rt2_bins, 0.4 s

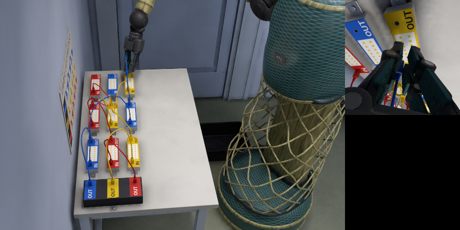R 597 -529 89, 37 22 -90, -50 86 0, 11. Camera 1385 809 1219, -46 -58 -68, -81 59 4

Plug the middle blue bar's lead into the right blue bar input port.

0 194 137 127 128 128 128 255
